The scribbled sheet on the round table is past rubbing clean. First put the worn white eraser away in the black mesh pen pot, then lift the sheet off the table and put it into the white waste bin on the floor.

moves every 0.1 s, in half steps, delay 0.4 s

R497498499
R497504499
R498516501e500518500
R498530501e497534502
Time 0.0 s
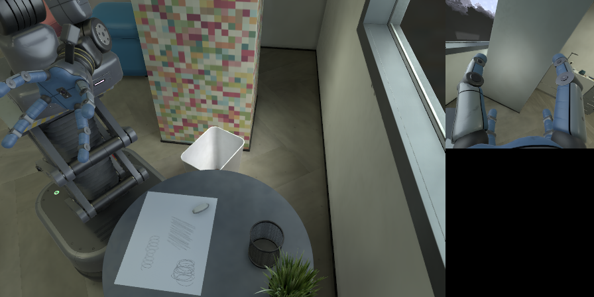C545 R435571333502507400407537501126t500427623i572500623m500572623r428500623e408506408

R498546501e500546500
R497552499e507550496
R497546499e503546498
R497540499e500542500
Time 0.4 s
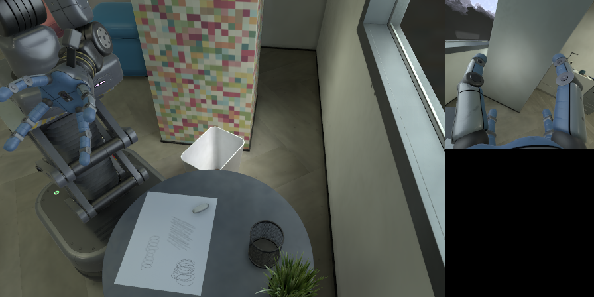C545 R435574333502507400407537501126t500427623i572500623m500572623r428500623e409507407

R498538501e498540501
R498538501e498542501
R498536501e497540502
R497530499e493536504
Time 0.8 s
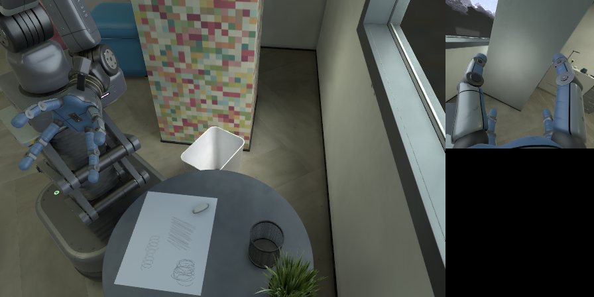C545 R435584333502507400407537501126t500427623i572500623m500572623r428500623e409518407

R497516499e492522505
hold
hold
hold
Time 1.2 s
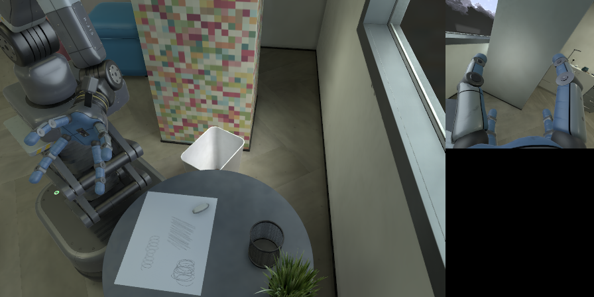C545 R435593333502507400407537501126t500427623i572500623m500572623r428500623e409526407

hold
R499502503502500499500t500501500i499500500m500499500r501500500
R504510507509500492500t500512500i488500500m500488500r512500500
R513520513515502483500
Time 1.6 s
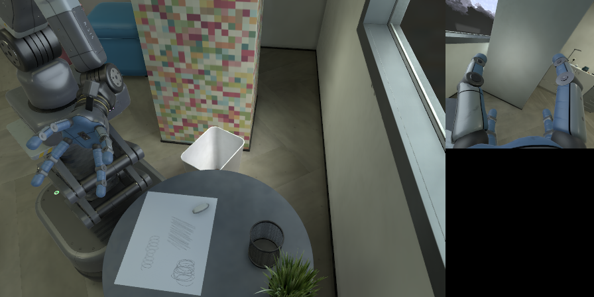C545 R435594333502507400407537501126t500427623i572500623m500572623r428500623e408529408

R521532522526502474500t500511499i490500499m500490499r510500499
R528546530535504466500t500507499i490500499m500490499r510500499
R536554534543506459500t500506500i489500500m500489500r511500500
R540562537548508456500t500505500i488500500m500488500r512500500
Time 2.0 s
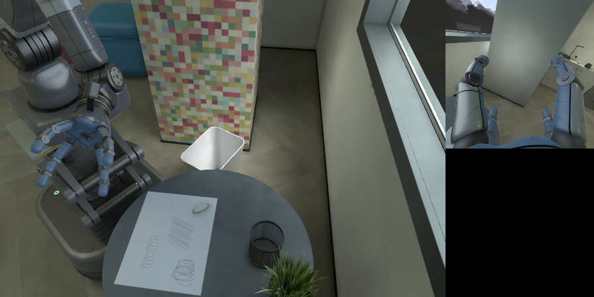C545 R436596334502511401409541503118t500434624i566500624m500566624r434500624e408529408

R541566538550510452500t500505500i488500500m500488500r512500500
R542568540551510454500t500506500i488500500m500488500r512500500
R544570541550512455500t500508500i488500500m500488500r512500500
R543572542551516456500t500509500i494500500m500494500r506500500
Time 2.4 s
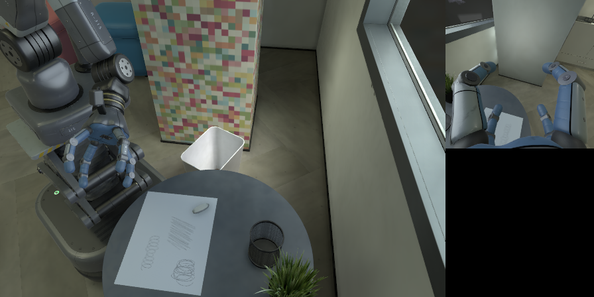C545 R443607340505536407423560520095t500444623i553500623m500553623r447500623e409528411

R543574542550520459500t500509500i495500500m500495500r505500500
R544574541551522461500t500510500i496500500m500496500r504500500
R545576542552524463500t500502500i494500499m500494499r506500499
R545576542554526466500t500510498i482500495m500482495r518500495
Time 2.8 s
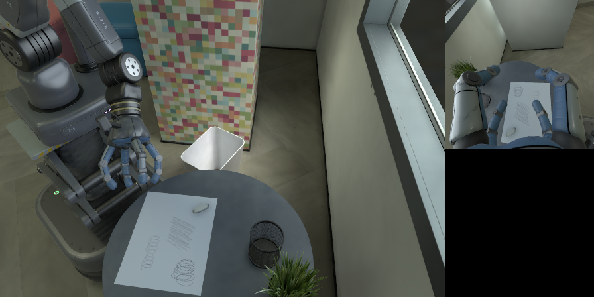C545 R451621348513562422446570546077t500450623i541500623m500541623r459500623e410529411

R545576542555528470500t500503499i496500499m500496499r504500499
R544578541557528474500t500513497i486500496m500486496r514500496
R543578539556530477500t500500501i508500502m500508502r492500502
R542576537556532479500i508500502m500508502r492500502
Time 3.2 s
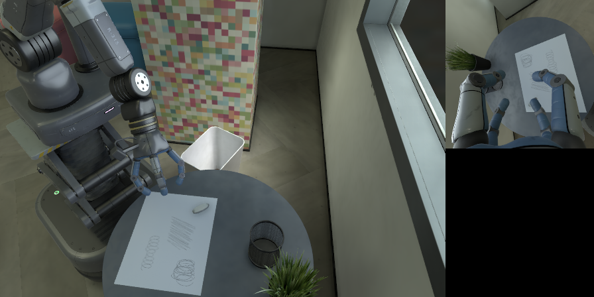C545 R463641359524583450480555581060t500460623i534500623m500534623r466500623e416534407

R541576536556530484500
R537574533555528487500
R529568524550526490500
R523558514540522492500
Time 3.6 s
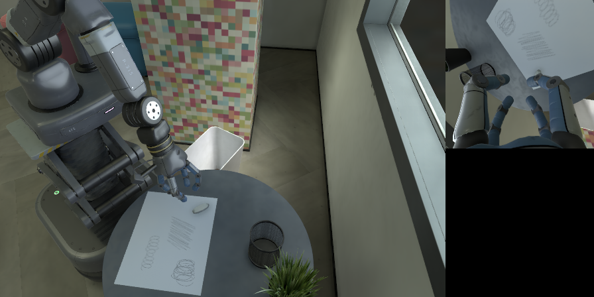C545 R473658369533592480508519598045t500468622i527500621m500527621r473500621e424545400

R515544509529516494500
R509530506521510496500
R504514502511504498500
hold
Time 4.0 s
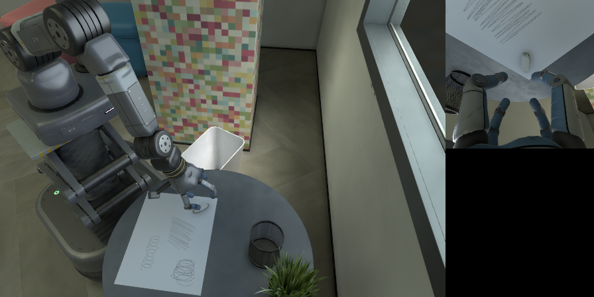C545 R481674376540591508528480594055t500465623i534500623m500534623r466500623e430561392

hold
hold
hold
hold
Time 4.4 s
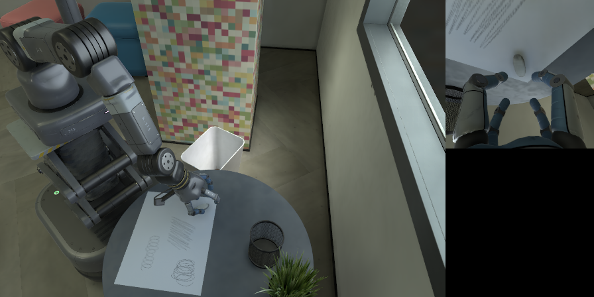C545 R483680377543589517534467588055t500465623i534500623m500534623r466500623e432570388

R497496499
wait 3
R498500501
R501504502
R502506503500498500500
R502508503500496500500
R502508503
R502508503500498500500
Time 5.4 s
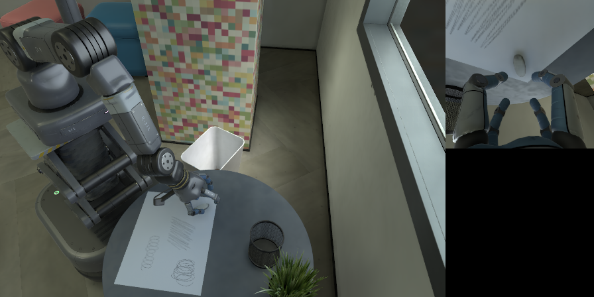C545 R483680377543589516533468588055t500465623i534500623m500534623r466500623e432570388

R501506502
R500502500
R500502500
R498504501
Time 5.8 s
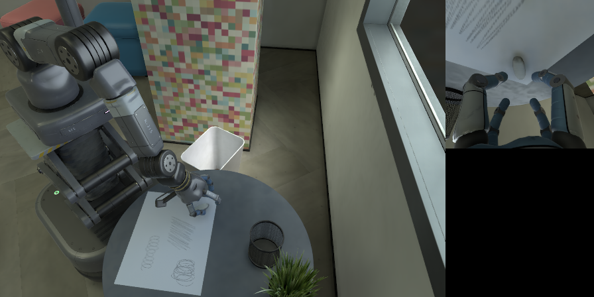C545 R484682377542589517532468589055t500465623i534500623m500534623r466500623e432572388

R498504501
R497504499
R497504499
R497504499
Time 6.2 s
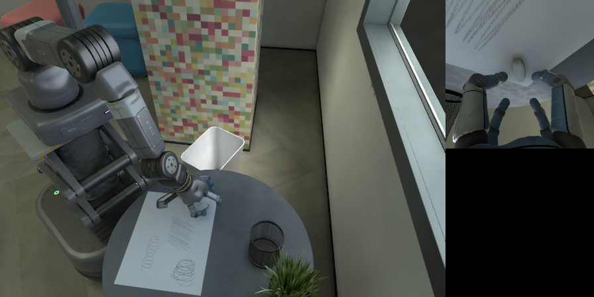C545 R484684378542589517531468589055t500465623i534500623m500534623r466500623e433573388

R498498501
hold
hold
hold
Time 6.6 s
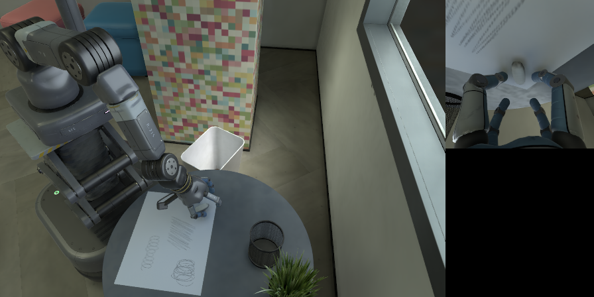C545 R484685378542589517531468589055t500465623i534500623m500534623r466500623e433575388

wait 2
R497498499t500502500i498500500m500498500r502500500
R496498498i496500500m500496500r504500500
R494498499t500506499i491500498m500491498r509500498
R494498499t500507498i489500497m500489497r511500497
R494498499t500503501i497500501m500497501r503500501
R494500499t500502501i499500502m500499502r501500502
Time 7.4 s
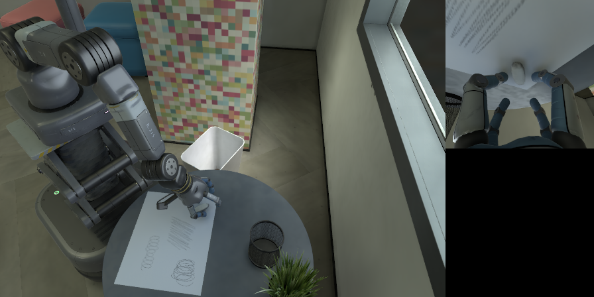C545 R484685378542589517531468589054t500466623i534500623m500534623r466500623e433574388

R494500499t500502501i499500502m500499502r501500502
R493500497t500504500i496500500m500496500r504500500
R493500497t500505500i495500500m500495500r505500500
R494500499t500507500i495500500m500495500r505500500
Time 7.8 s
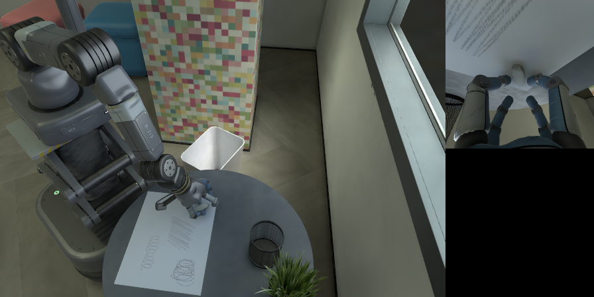C545 R483685377542589517531468589040t500472622i526500622m500526622r474500622e433574388

Rt500504500i495500500m500495500r505500500
R497498499t500505500i495500500m500495500r505500500
R497498499t500501499i498500499m500498499r502500499
Rt500505498i493500497m500493497r507500497
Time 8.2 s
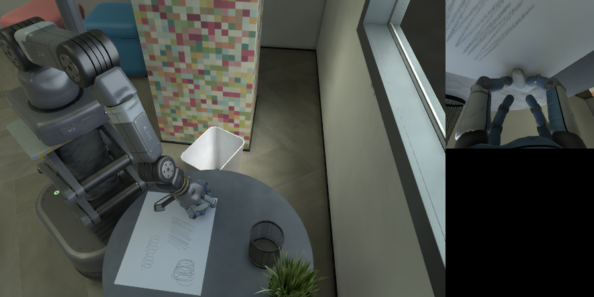C545 R482686377542589517531468589033t500476623i523500623m500523623r477500623e432575387

Rt500508496i487500494m500489494r511500494
Rt500510496i486500493m500488494r512500494
Rt500510496i486500494m500491496r509500496
hold
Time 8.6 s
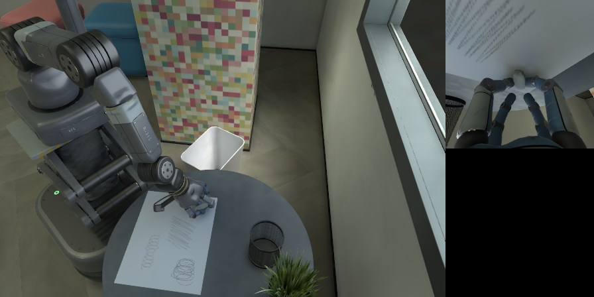C545 R482686377542589517532468589025t500480623i520500623m500518623r482500623e432575387

hold
Rm500498499r502500499
hold
hold
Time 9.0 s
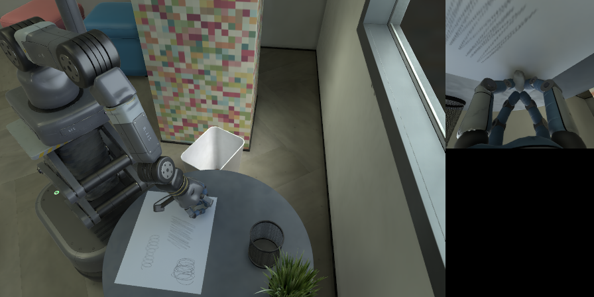C545 R482686377542589517532468589013t500481622i517500622m500508618r492500618e432575387

R502478499500508496500
R503456498498518489500
R506432494496528486500
R510416489495538484500
R522404482490548480500
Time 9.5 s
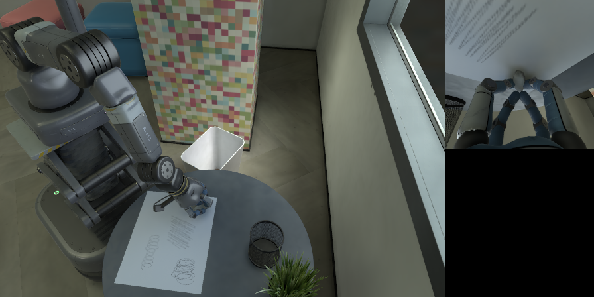C545 R482686377542589517531468589013t500481623i516500622m500507618r493500618e432575387

R536404468488552477500
R555420449488554477500
R571438436491552478500
R582456427497546483500
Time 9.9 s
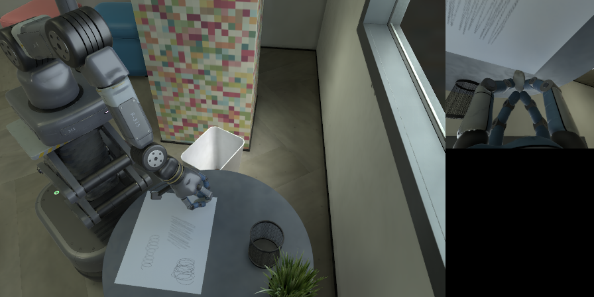C545 R483673375552585506546466582013t500481623i516500622m500507618r493500618e430563390

R583470425501540487500
R575480432507530493500
R566486440509522499500
R558492442510518501500
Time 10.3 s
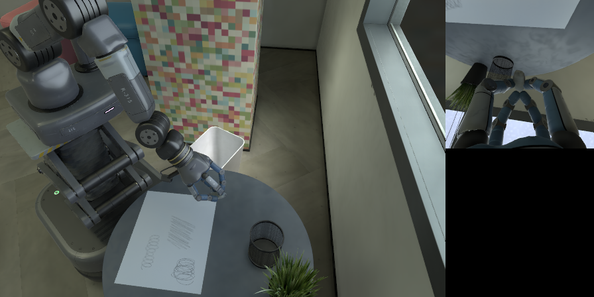C545 R495656365562575477568464563013t500481623i516500622m500507618r493500618e430555397

R554500447512516500500
R547506451512512500500
R536508463508510497500
R522504479505508497500
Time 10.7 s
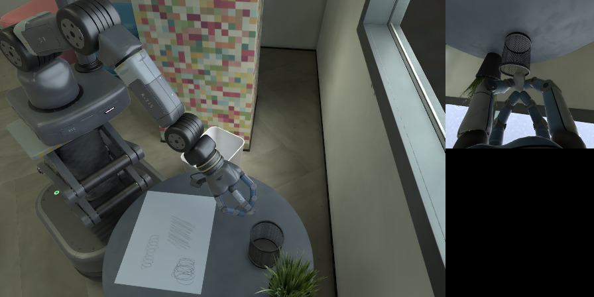C545 R512652350558574466579458545013t500481623i516500622m500507618r493500618e435564396

R508498490
R501496497499500498500
hold
hold
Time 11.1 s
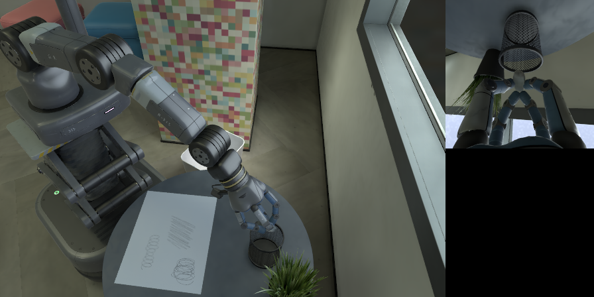C545 R522654341555577466583455534013t500481623i516500622m500507618r493500618e437582393

R501502502
R502508503
R502516503
R502522503
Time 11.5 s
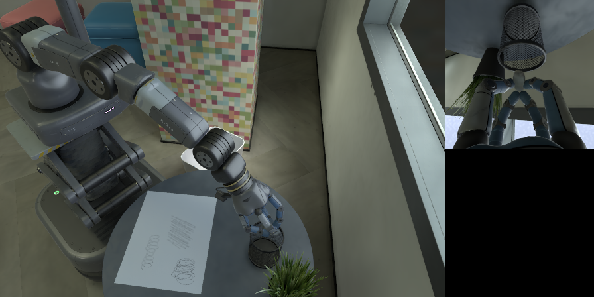C545 R523654339555576466583455532013t500481623i516500622m500507618r493500618e438586392

R501524502
R498520501
R497512499
R497506499
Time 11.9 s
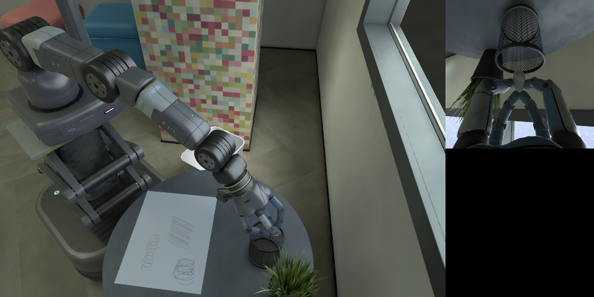C545 R524656340555576466583455532013t500481623i516500622m500507618r493500618e438589393

R497502499t500506497i493500496m500502501r498500501
Rt500501499i500500499m500510504r490500504
Rt500497500i506500501m500514505r486500505
Rt500497500i507500501m500513504r487500504
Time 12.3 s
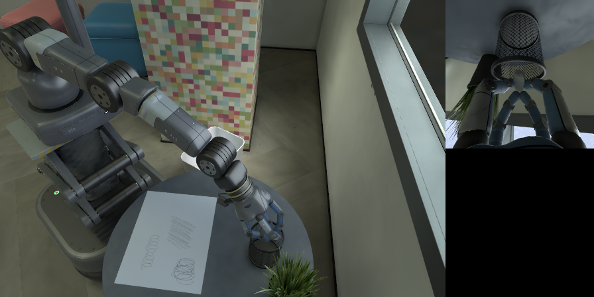C545 R525661340555576466583455532013t500481623i516500622m500507618r493500618e438596393

Rt500497500i506500501
hold
Rt500499500i501500500
hold
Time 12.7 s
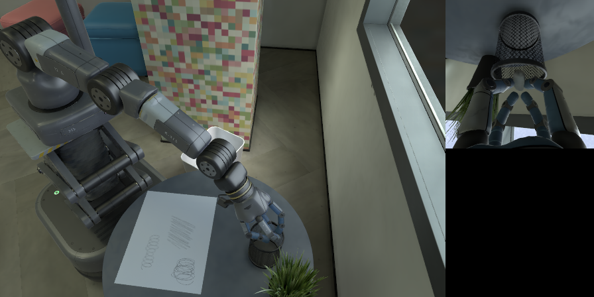C545 R524662340555576466583455532022t500479623i518500622m500514621r486500621e437597393

Rt500501500i499500500
hold
R497494502
R490478506502500503500
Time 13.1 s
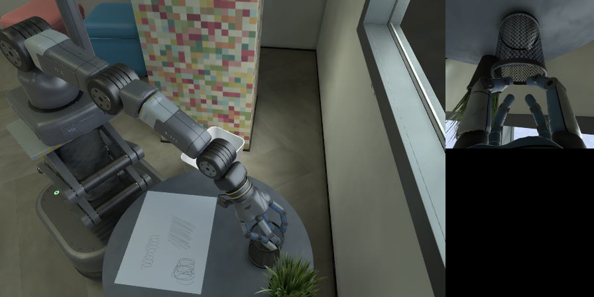C545 R524662340555576466583454532032t500477623i524500623m500522623r478500623e437597393

R480462510505498508500
R462454522503490517500
R441456534498482523500
R421470547492468529500
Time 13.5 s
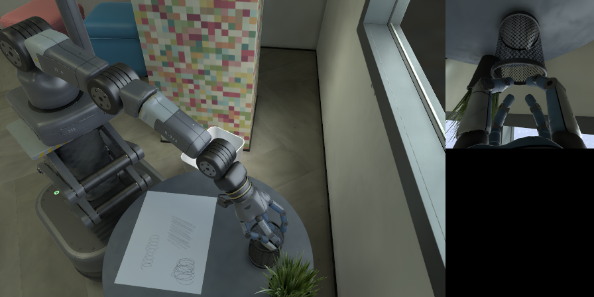C545 R524662340555576466583454532031t500477623i523500623m500522623r478500623e438596393

R403488556485452533500
R395504561484444534500
R393514563484442534500
R397526562485440533500
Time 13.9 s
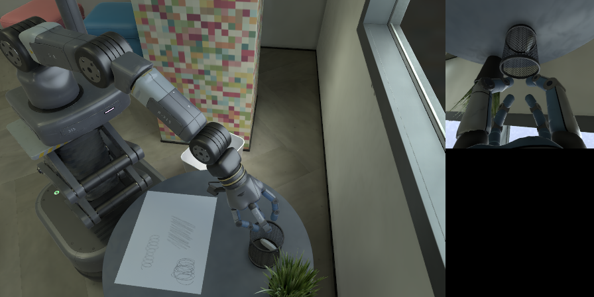C545 R519655343550581470585461536031t500478623i523500623m500522623r478500623e437576393

R399536561490442532500
R401546557494446532500
R408552553499448532500
R421550547501456528500
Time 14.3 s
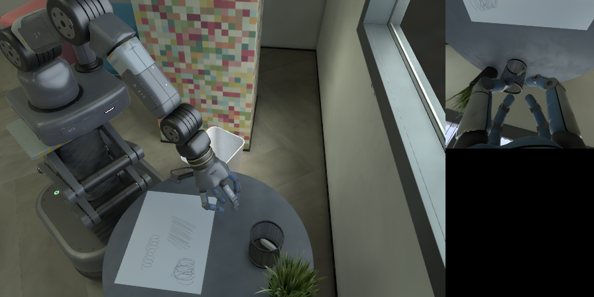C545 R495654357538589477570488570031t500478623i523500623m500522623r478500623e431556397

R435542539503464524500
R450532529504472518500
R463522521503482512500
R480510510501490506500
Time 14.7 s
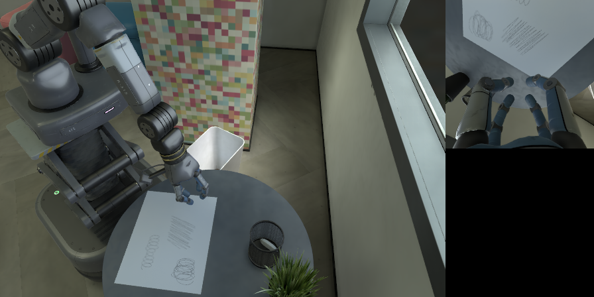C545 R474664370525596485536505593031t500478623i523500623m500522623r478500623e429551398

R493502504
hold
hold
hold
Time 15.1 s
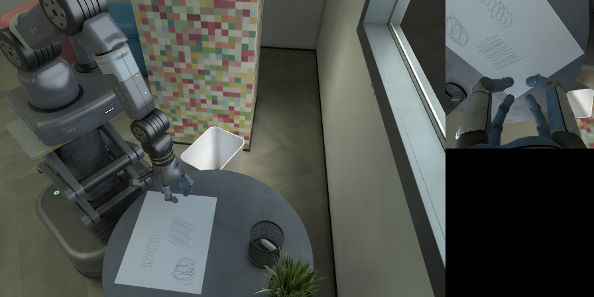C545 R463671377514599492515506599031t500478623i523500623m500522623r478500623e430553397

Rt500495502i508500502m500505502r492500503
Rt500481505i524500505m500520505r476500505
Rt500465504i555500497m500537503r445500497
Rt500457499i561500487m500543499r439500487
Rt500469496i549500482m500534495r451500482
Rt500481495
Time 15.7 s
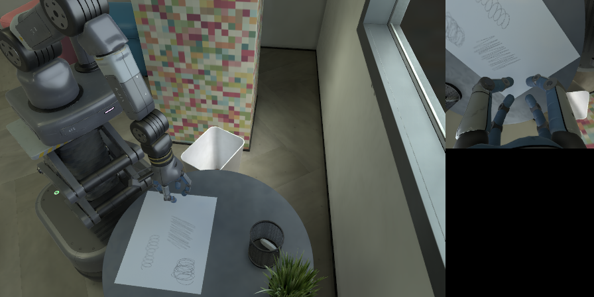C545 R462672377513599492513506599033t500477623i524500623m500523623r476500623e430554397

Ri512500491m500508497r487500491
Ri506500495r493500495
R497500499t500503500m500497500
R497508499502500503500t500513500m500488500
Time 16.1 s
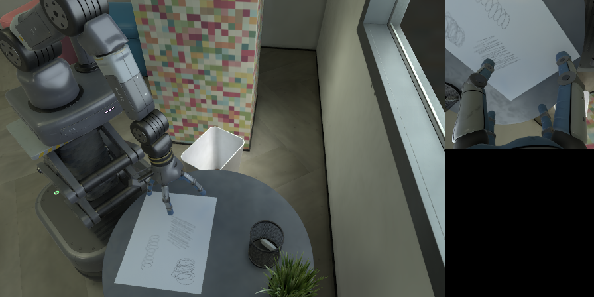C545 R462672377513599492513506599117t500434626i583500618m500565626r417500618e430554397

R500518500504500507500m500488500
R502532499506500510500t500511500m500489500
R502544499509500514500t500507500m500489500
R500546500507500512500t500506500m500489500
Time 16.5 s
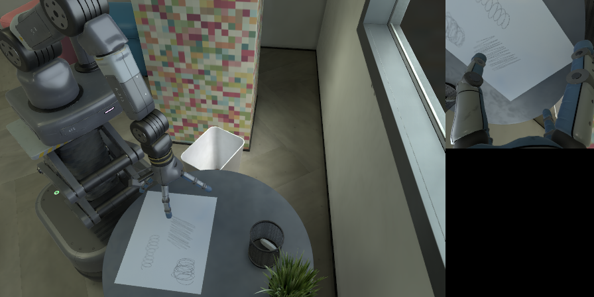C545 R462672377513599492513506599126t500427623i595500609m500572623r404500609e430554397

R500542500505500508500t500505500m500489500
R499532498503500505500t500505500m500489500
R499522498502500503500t500507500m500489500
R498510501t500508500m500488500
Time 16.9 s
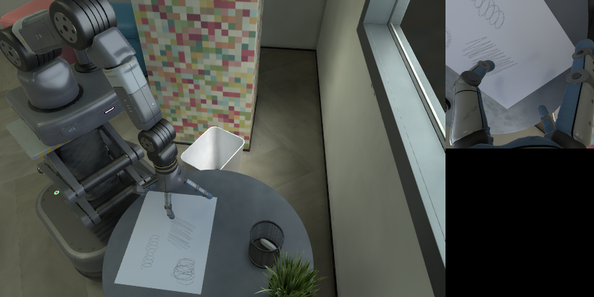C545 R463679377505600497513502599102t500442623i596500609m500557624r405500610e433561395

R498502501t500508500m500495500
Rt500508500m500495500
Rt500508500m500496500
Rt500501499m500496499
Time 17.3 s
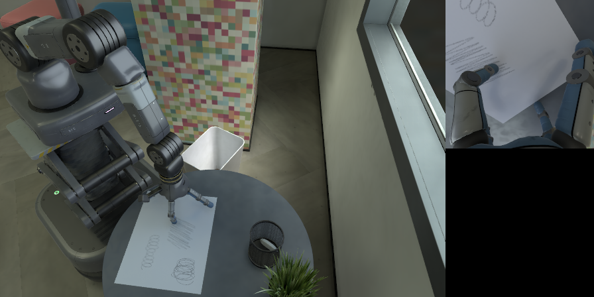C545 R463687377500600500513500599082t500449624i596500609m500544624r405500610e435569394

Rt500501500m500498500
R500502500t500504499m500495499r499500499
R500506500t500514497i497500503m500483495r501500501
R497508499t500505500i501500500m500501500r499500499
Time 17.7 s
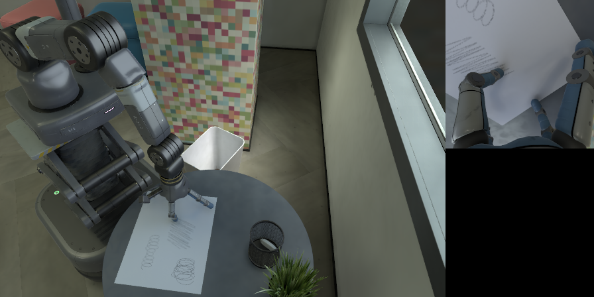C545 R463687377500600500513500599065t500459624i596500609m500537624r405500610e435569394

R497506499m500504501r498500498
R498506501i501500499m500510503r498500498
R498506501t500503501m500500502
R498504501m500499502
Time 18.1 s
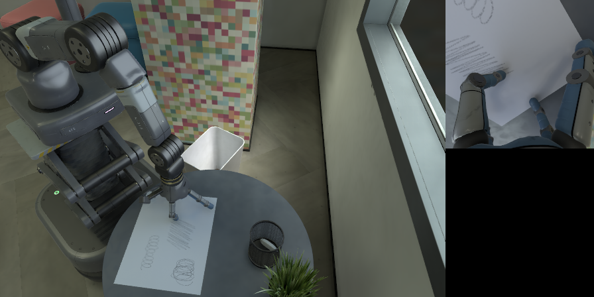C545 R463688377500600500513500599053t500464622i596500609m500530622r405500610e436570394

Rm500498502
R498504501t500504500m500497501
R497502499t500504500m500497501
R497502499t500504500m500496500
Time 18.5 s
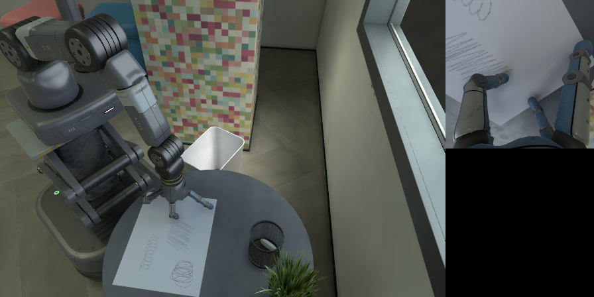C545 R463688377500600500513500599048t500468622i595500610m500529622r405500610e436570394

Rt500504500
Rt500504500m500496500
Rt500504500
Rt500504500m500502501
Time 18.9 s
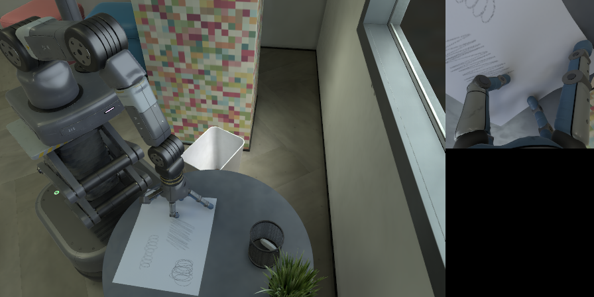C545 R463688377500600500513500599042t500471623i595500610m500527623r406500610e436570394

Rt500504500
Rt500504500
Rt500501500m500501501
Rt500508497i499500500m500488496r500500499
